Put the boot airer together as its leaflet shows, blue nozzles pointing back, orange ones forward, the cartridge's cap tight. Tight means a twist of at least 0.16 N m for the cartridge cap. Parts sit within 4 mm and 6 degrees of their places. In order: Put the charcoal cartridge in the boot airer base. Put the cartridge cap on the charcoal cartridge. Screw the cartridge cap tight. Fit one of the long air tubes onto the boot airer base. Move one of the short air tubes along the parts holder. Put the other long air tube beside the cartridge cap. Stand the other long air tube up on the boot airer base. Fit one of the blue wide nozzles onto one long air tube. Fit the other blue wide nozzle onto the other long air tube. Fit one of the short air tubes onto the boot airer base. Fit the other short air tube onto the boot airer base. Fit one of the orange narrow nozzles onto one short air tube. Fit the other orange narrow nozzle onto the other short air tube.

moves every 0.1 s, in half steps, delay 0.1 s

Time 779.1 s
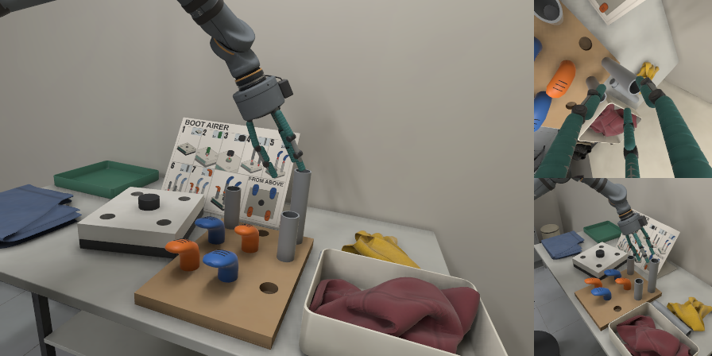C517 R517551438549587508529475592066e443460396

hold
hold
hold
R497500500
hold
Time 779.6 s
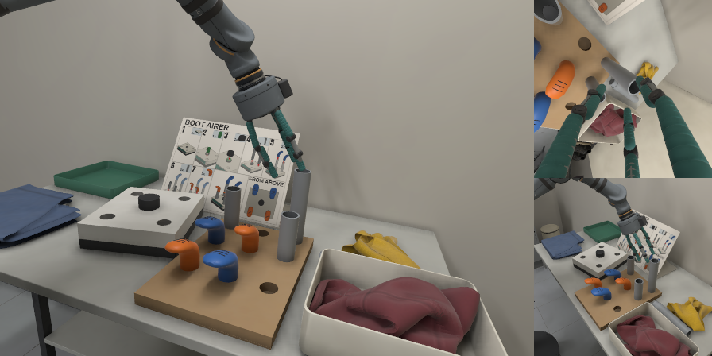C517 R518551438549587508529475592066e443460396

R499500502
hold
hold
R507516510501498498500
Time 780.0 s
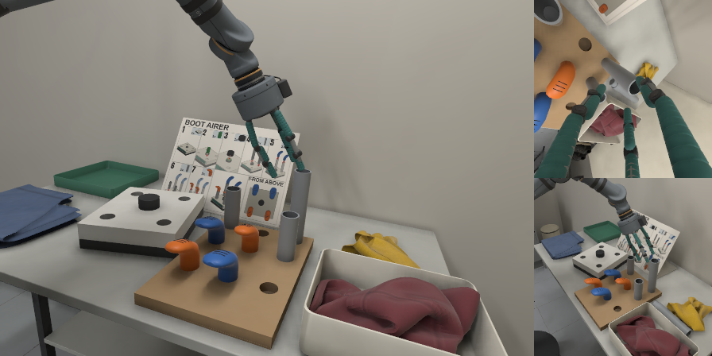C517 R517551438549587508529475592066e443460396

R518530520501494498500
R524540517501494498500
R526542509
R520534502
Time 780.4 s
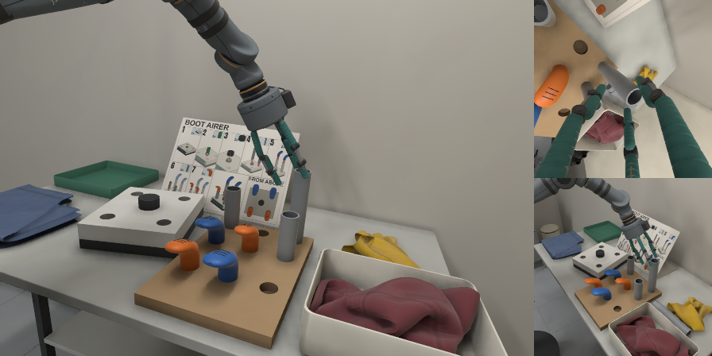C517 R521558441550586510526474593066e446465398

R513522502501500498474
R506510502
hold
R500500500
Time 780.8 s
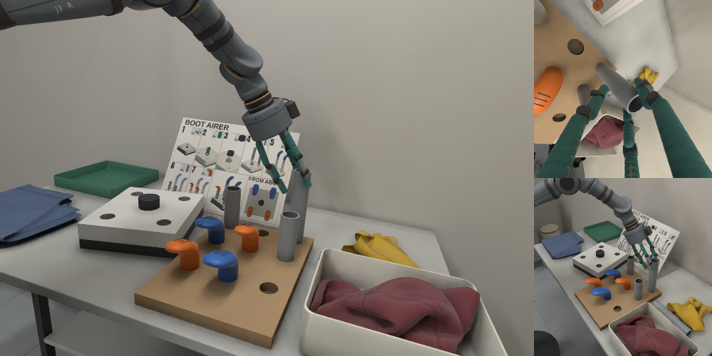C517 R524562442550586511526474593054e448470399

hold
hold
hold
hold
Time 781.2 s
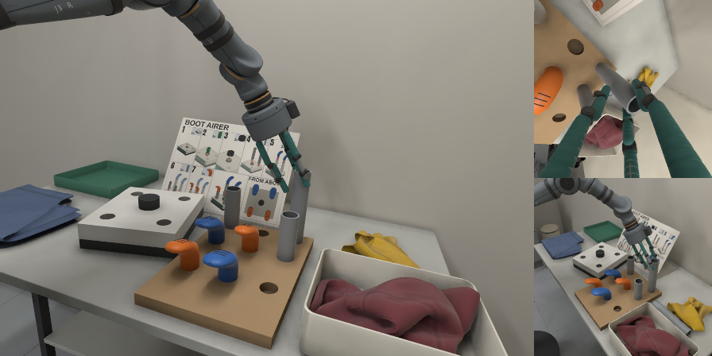C517 R524562442550586511526473593049e448470399

R500496500
R500474500
R498452503
R486450520
R470462538
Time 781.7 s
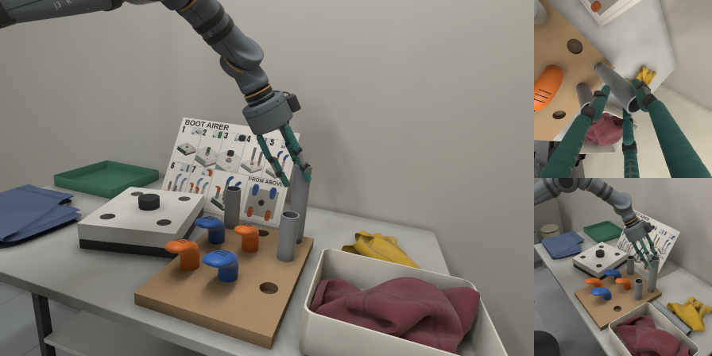C517 R523557442550586511526473593049e447467398

R449470564
R430474580
R414476583
R407476579
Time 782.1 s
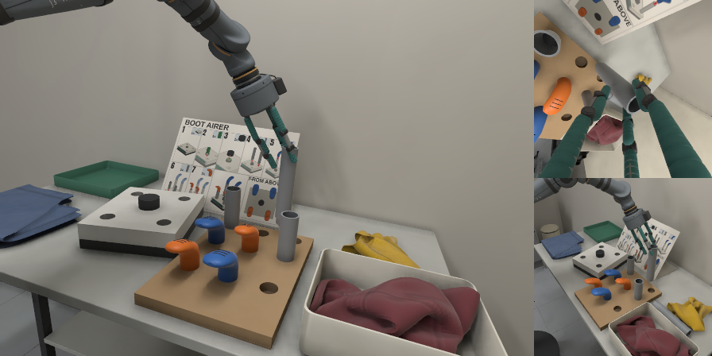C517 R513550454550586511526473593049e439466405

R402476568500500500500
R398476557
R390478544499500502500e438480525
R382480534e436474513
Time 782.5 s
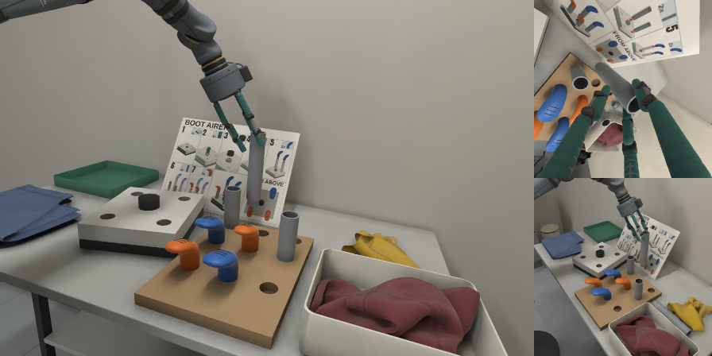C517 R492544470550586511526473593049e426463414

R382482517
R382484504
R381488494
R387494486497502500500
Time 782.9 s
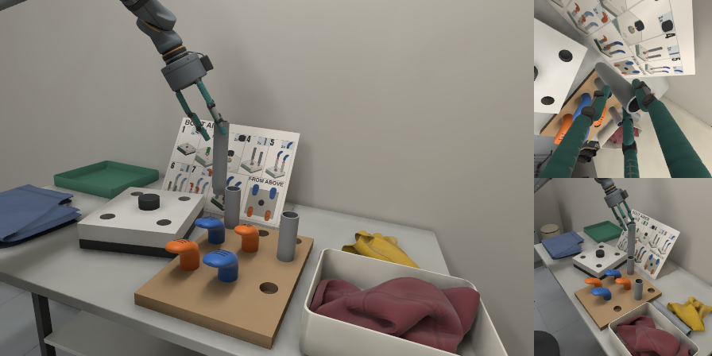C517 R466540475550586511525473593049e411455415

R412500486
R440504491
R472504495
R491502499
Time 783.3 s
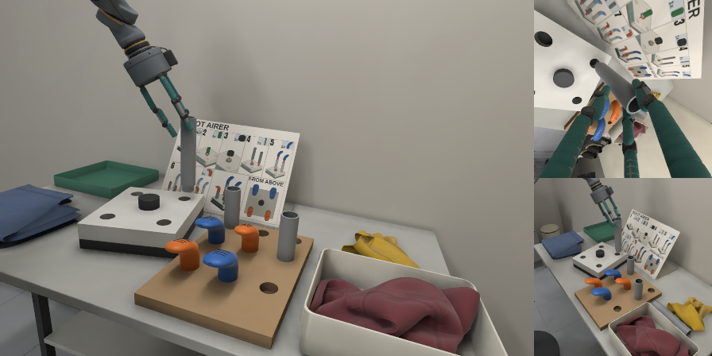C517 R447540473550586510526474593049e399450414

hold
hold
R499514502
R498528503
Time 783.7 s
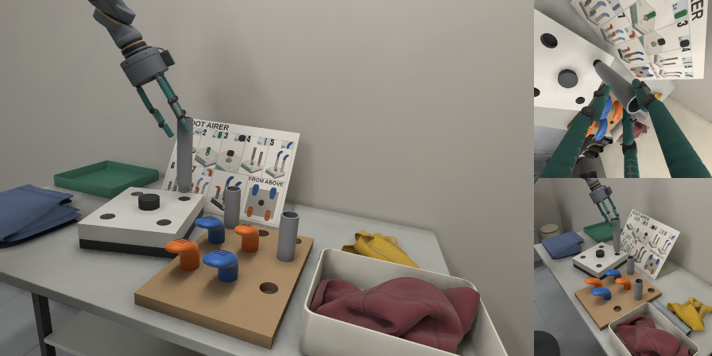C517 R445540473550586510526474593049e399450414

R499528502
R500522500
R500520500
R500522500
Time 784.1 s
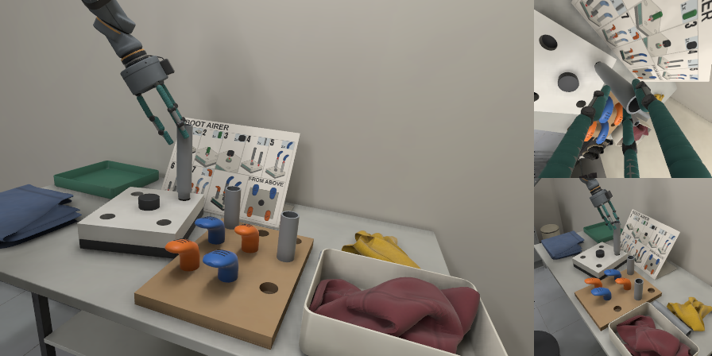C517 R445546473550586510526474593049e399452416

R500524500
R500524500
R498514499
hold
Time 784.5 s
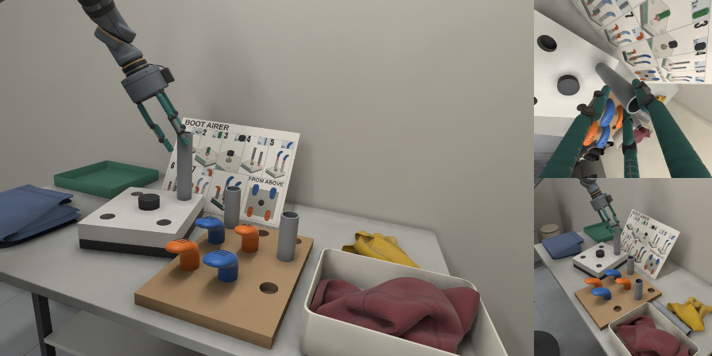C517 R445551473550586510526474593049e399455418

hold
hold
R500504500500500500517
hold
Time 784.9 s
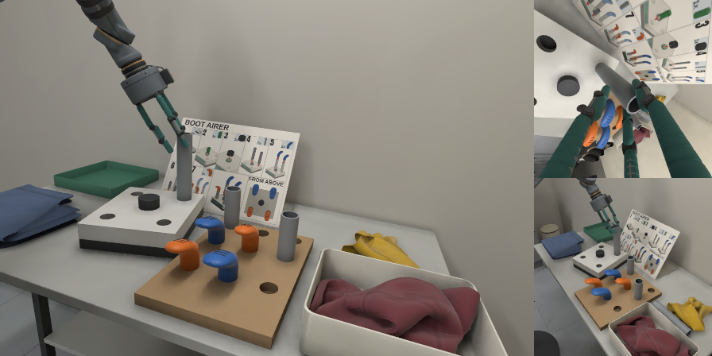C517 R445551473550586510526474593049e399455418

hold
hold
hold
hold
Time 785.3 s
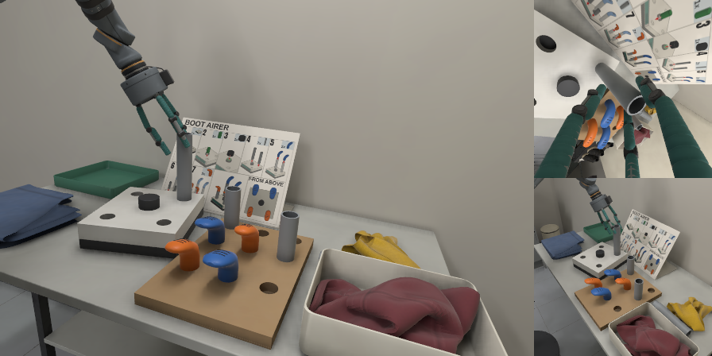C517 R445552473550586510526474593066e399455418

R498496499
R488478499
R479458495
R486450485500500503500
R505454472499502504500
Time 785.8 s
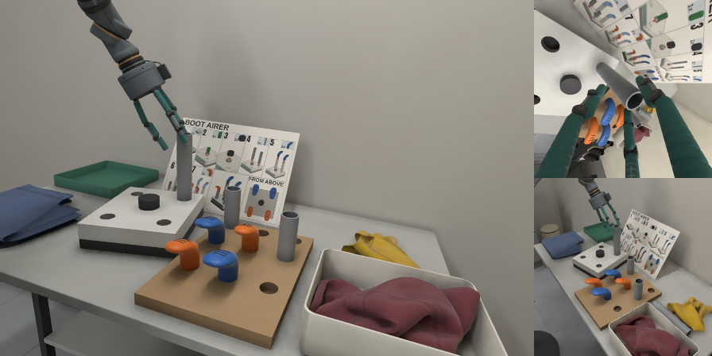C517 R443547473550586511526474593066e398452416

R541466456497502508500
R570482440497502510500
R588496432498504513500
R593506431498504516500
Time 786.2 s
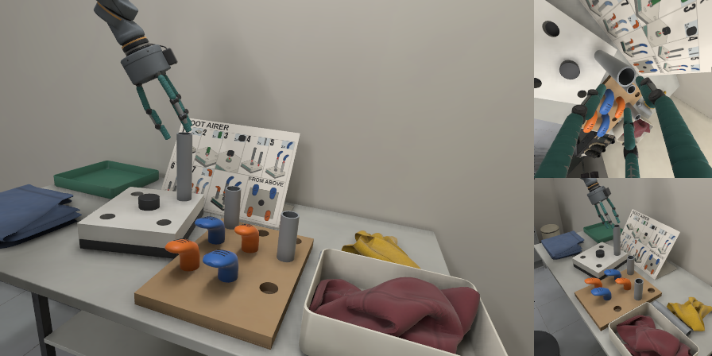C517 R450539464546588509528476593066e403445407

R594518434498502516500
R594528437497502515500
R593534439497504515500
R589540441498504513500
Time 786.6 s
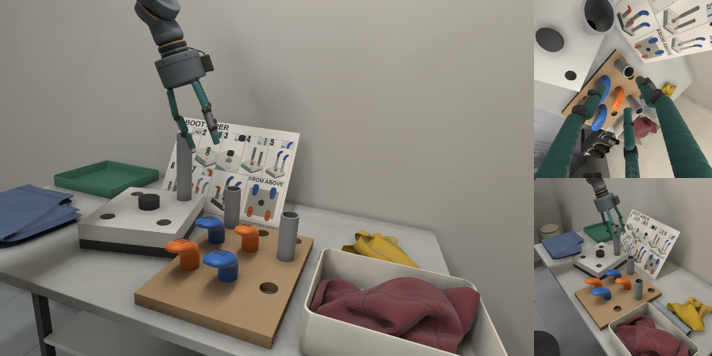C517 R470543449536593507532481593066e419445399

R588546442499502512500
R588550442499502512500
R587554444500502510500
R586558446500502507500
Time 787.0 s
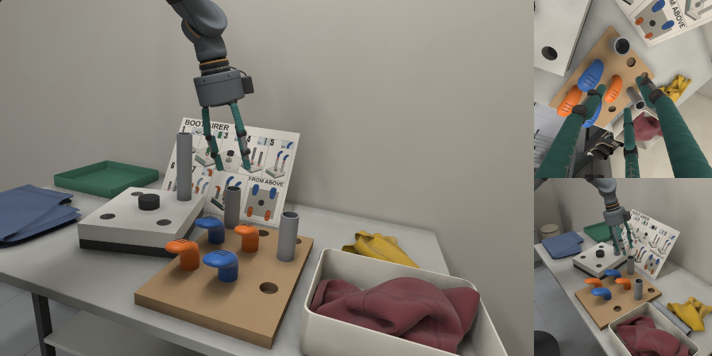C517 R489553435526596504536486592066e436452394

R583556449501502506500
R575552453500500503500
R560540461500500500500
R542526476
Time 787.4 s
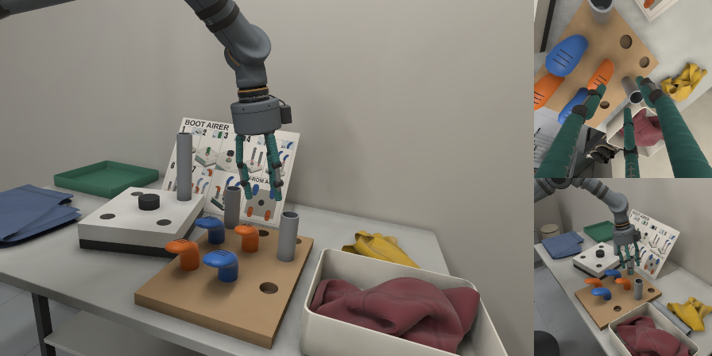C517 R507565423521598503538489592066e452464389

R520512490
R504504498
R499500502
R500498500500500500500
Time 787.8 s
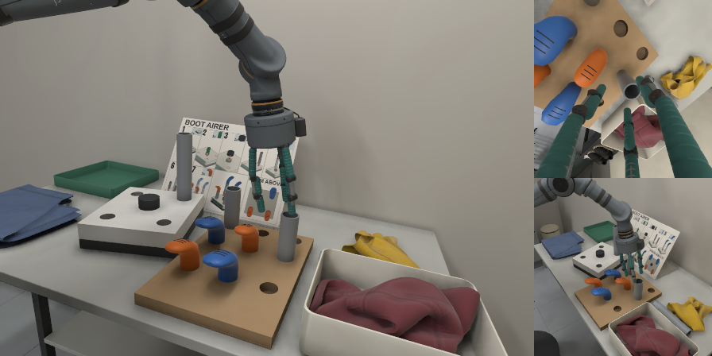C517 R513569420521598503538488592066e456468388

hold
R500500500
R502504501
R503516502
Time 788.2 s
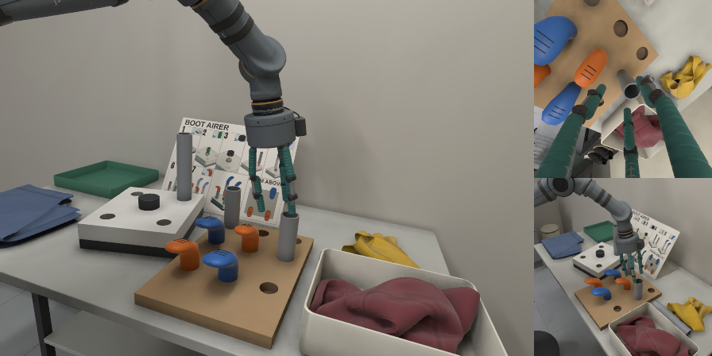C517 R513569420521598503538488592066e456468387

R509532501501500498500
R512544501
R512546501
R509538501
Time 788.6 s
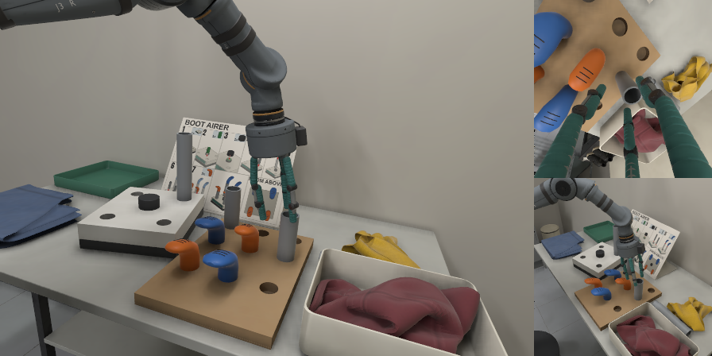C517 R515575420522598504538488592066e458472388

R506526502501500498474
hold
R500502500500500500500
hold
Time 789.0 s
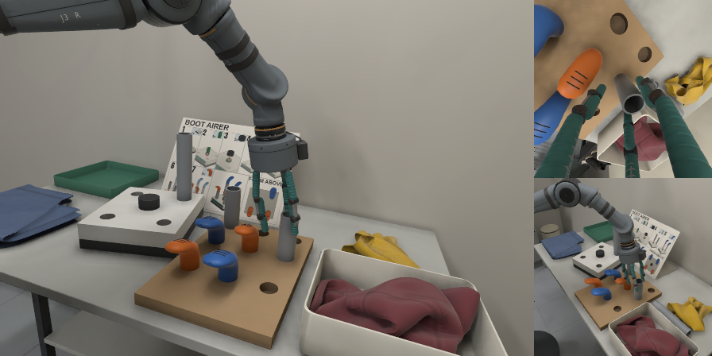C517 R516581421522597504538487592066e459477389

hold
hold
hold
hold
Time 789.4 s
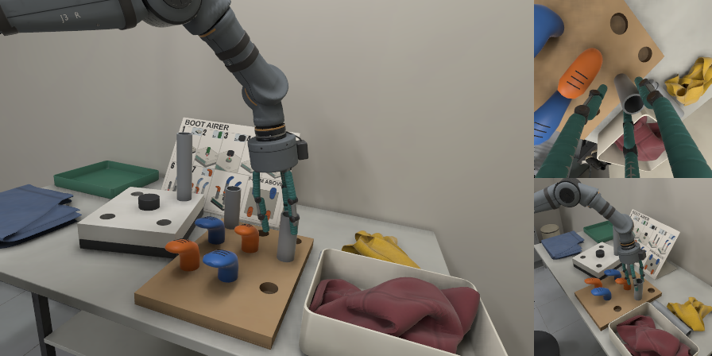C517 R516581421522597504538488592058e459477389

hold
hold
hold
hold
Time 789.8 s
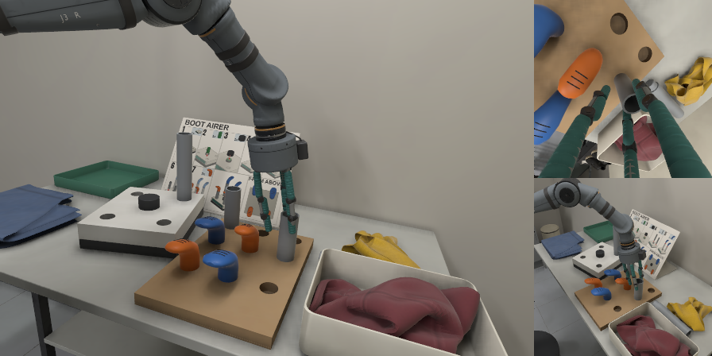C517 R516581421522597504538488592049e459477389

R500496500
R500476500
R500454503
R494454515500494500500
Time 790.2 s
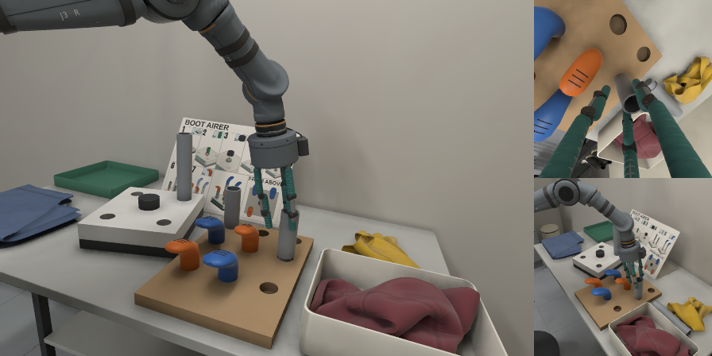C517 R516577421522597504538487592049e459475389

R485468531500488500500
R474480557498476499500
R463484579498466499500
R456486589500462500500
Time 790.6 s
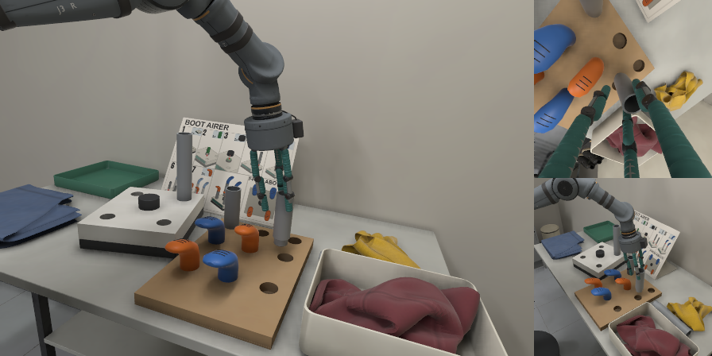C517 R512571430522597506525488596049e455472391

R455490583500466500500
R463498565500478500500
R473504545
R487504522502498501500
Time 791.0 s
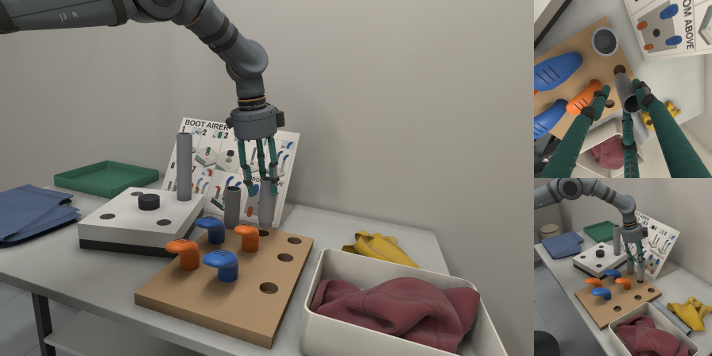C517 R503569446520597510505489599049e450475400

R497500508
hold
hold
hold
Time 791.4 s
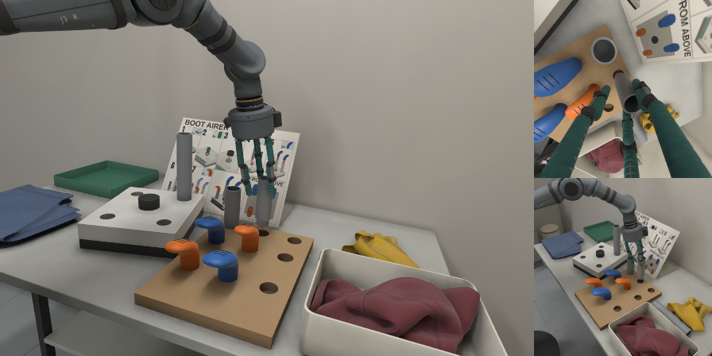C517 R502570448520597511505488599049e449476402

R500514500501500498500
R501528498
R502528497
R501522498
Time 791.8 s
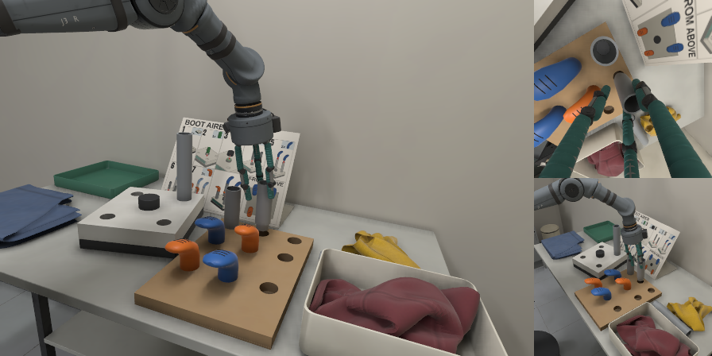C517 R502574448520597511504488599049e449477402

R500522500
R500524500
R500524500
R500522500
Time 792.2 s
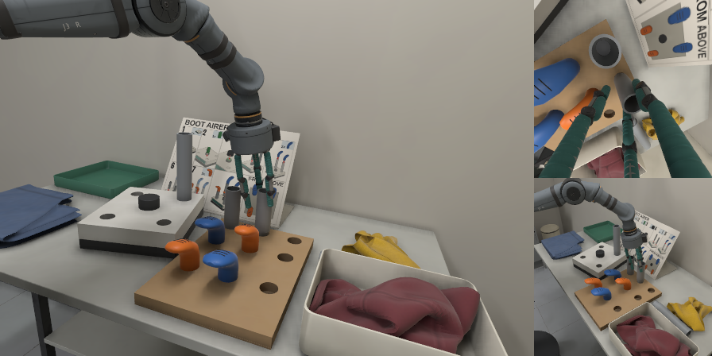C517 R502579448520597511505488599049e450480402

R500514500
hold
hold
R500502500500500500517
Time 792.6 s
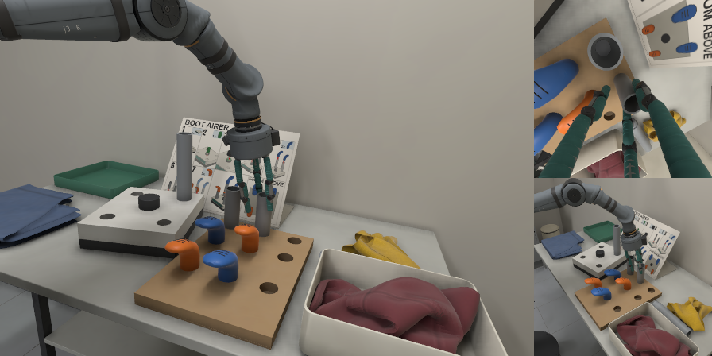C517 R502581448521597511504487599049e450482403

hold
hold
hold
hold
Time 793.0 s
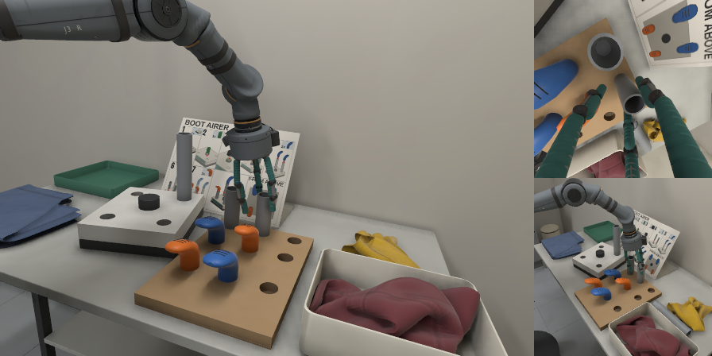C517 R502581448520597511504487599066e450482403

hold
R498486499
R492462497e498474486
R500448490498500499500e494464484
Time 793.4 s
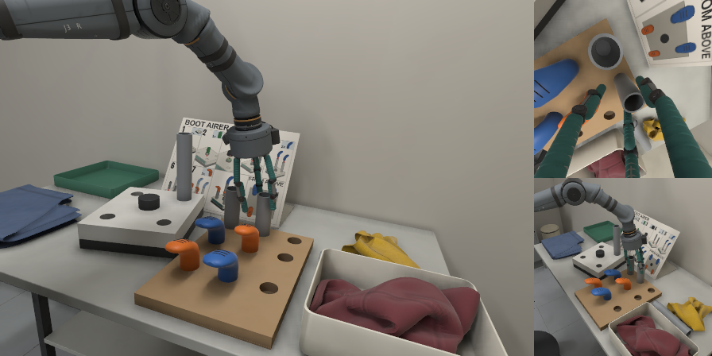C517 R502579448521597511504487599066e450481402

R517448480497498493500e495462487
R544460470494496481495e496468485
R577472457489496467500
R596480448485496460500
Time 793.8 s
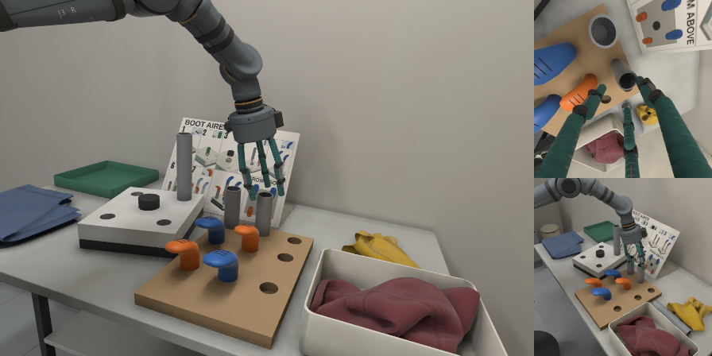C517 R508569442531595509501490600062e449473399

R598488449486496458500
R592492457486496461500
R587494461487498463500
R590496461487498466500
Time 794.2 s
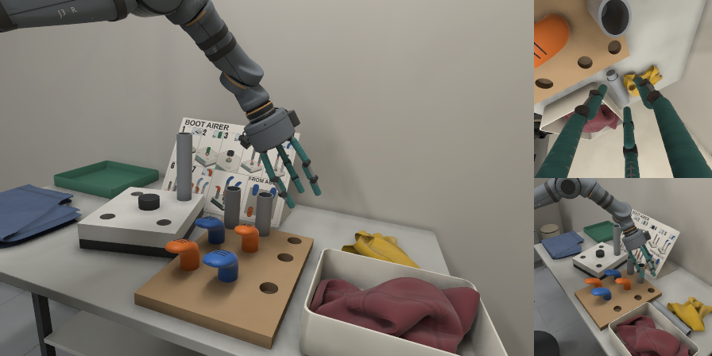C517 R529566432556583501497501600061e451473397

R597496457489498467500
R589496458491498474500
R569498468
R543498481499500494500
